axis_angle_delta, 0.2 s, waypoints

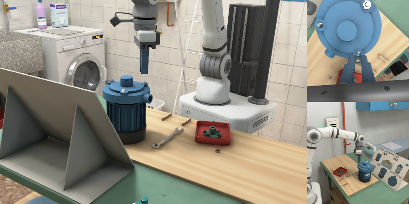R 551 74 228, 0 0 -100, -55 -84 0, 12. Base. Camera 1234 792 493, -67 -66 -35, -71 71 3

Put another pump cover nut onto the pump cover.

position: 0.0 0.0 -1.3; gripper: 0.0
base: 0.0 0.0 0.0
